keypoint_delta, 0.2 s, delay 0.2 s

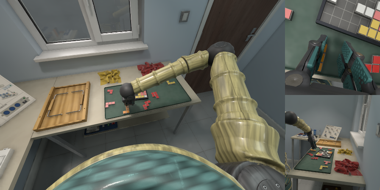R -99 637 494, -8 92 38, 98 0 20, 33. Camera 703, 0 75 66, 100 0 0

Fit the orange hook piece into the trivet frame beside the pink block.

R486503472498500499498500500
